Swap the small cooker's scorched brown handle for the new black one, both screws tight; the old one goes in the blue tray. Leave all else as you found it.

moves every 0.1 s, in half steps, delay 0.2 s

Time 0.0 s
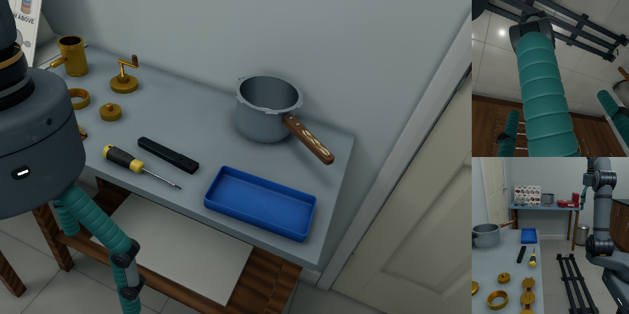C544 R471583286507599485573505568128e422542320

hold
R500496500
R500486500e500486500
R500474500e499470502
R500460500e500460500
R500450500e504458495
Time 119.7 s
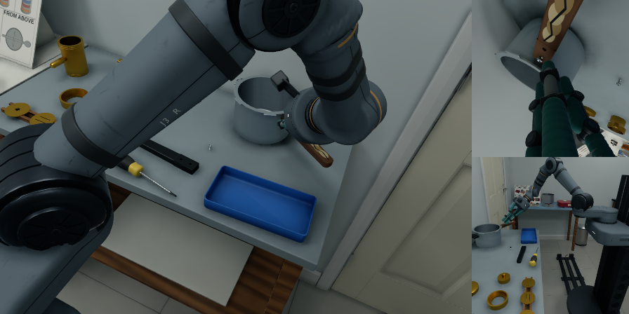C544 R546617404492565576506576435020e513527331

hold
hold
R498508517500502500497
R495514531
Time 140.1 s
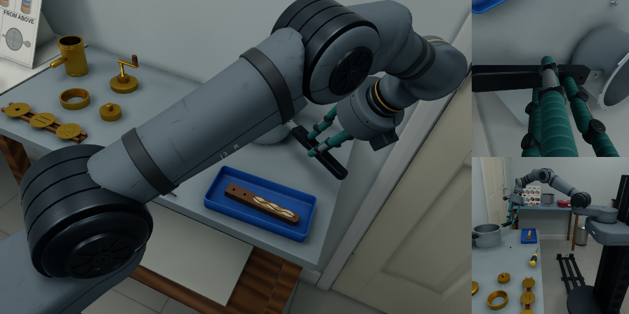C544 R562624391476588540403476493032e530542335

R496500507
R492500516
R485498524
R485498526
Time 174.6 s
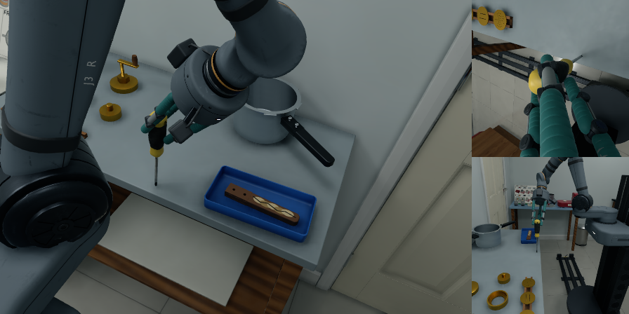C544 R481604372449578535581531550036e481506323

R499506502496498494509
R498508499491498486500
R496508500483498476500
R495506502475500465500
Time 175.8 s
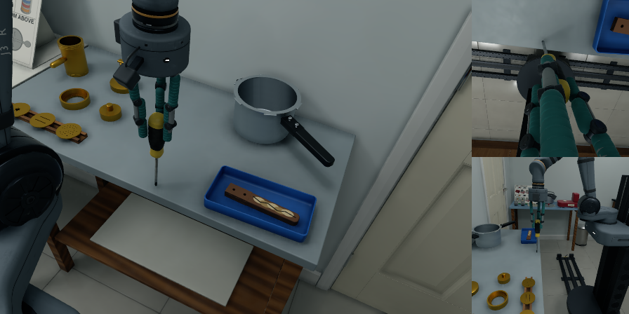C544 R478606373497600501590502544035e455504326

R500500500
hold
hold
R495502502
R489504503
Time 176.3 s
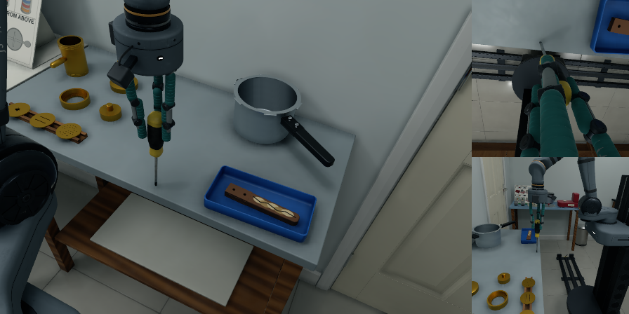C544 R478606374500600500590500544035e453504328

R487504504
R488504505
R492502503
R496502503500500500465
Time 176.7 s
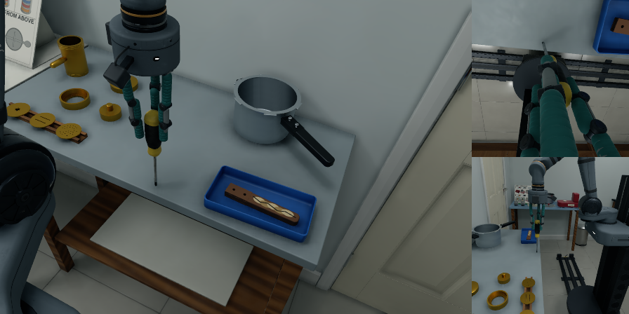C544 R476607374500600500590500544035e453504328

hold
R500502500
hold
hold
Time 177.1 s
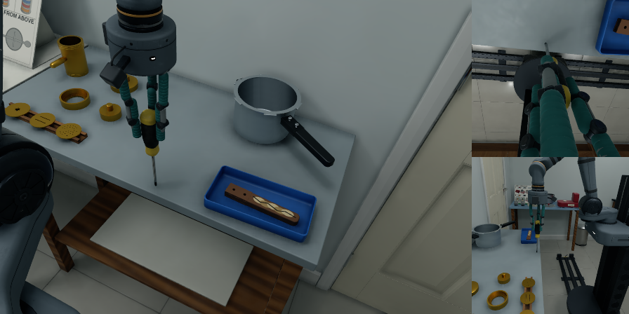C544 R475607375500600500590500544034e452505329

hold
hold
R500486500
R504468502500498500500
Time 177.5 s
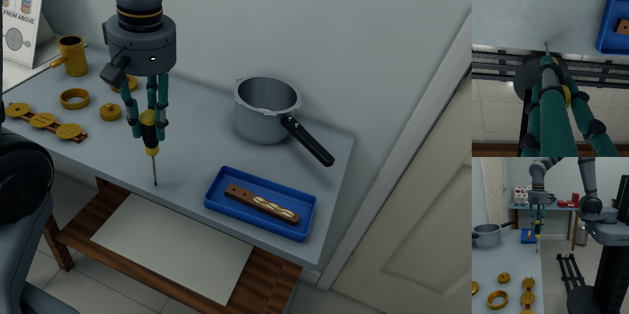C544 R475607375500600500590500544033e452505328

R521450504501490498500
R543444508502480496500
R571450516505468496500
R591460520507456495500e541504508
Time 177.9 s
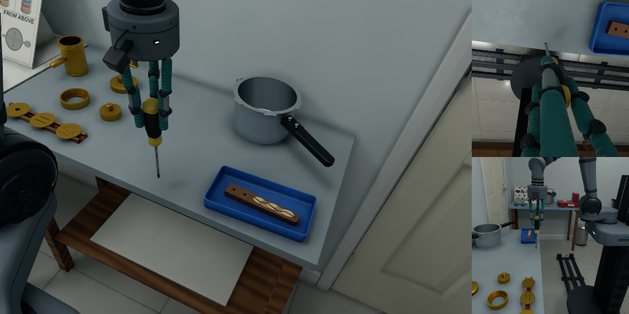C544 R478599375501600501588499548033e452504326

R602466521505452494500
R602466521506454492500
R603464523507452490500
R601464522508452488500
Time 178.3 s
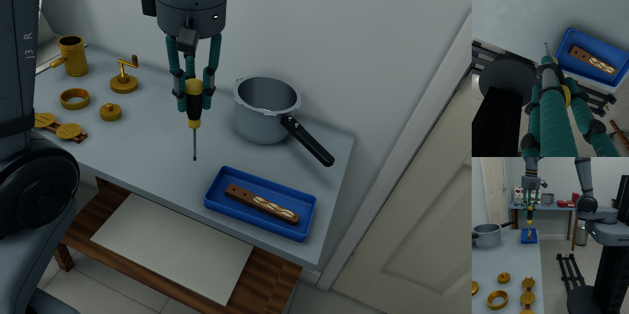C544 R497591379504600505568494573033e461505327

R601466522506452488500
R601466522506454488500
R601466522505452487500
R599468522505454487500
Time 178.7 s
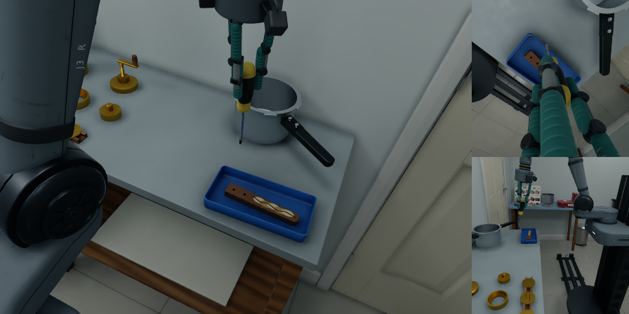C544 R519583384508599511537486592033e474506329

R583472518504462488500
R562478514505472491500
R534488508503484495500
hold
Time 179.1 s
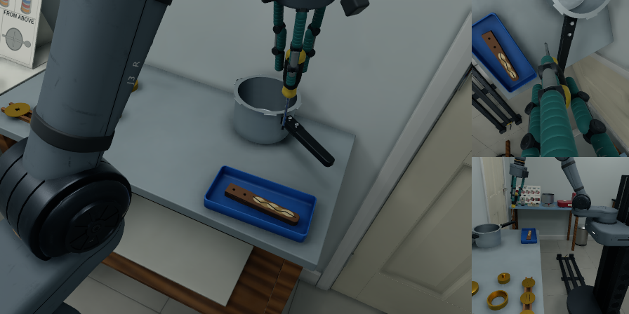C544 R538577388512598516507483598033e488510332

hold
R498498499
R500500500500500500500
R502502510500498500500
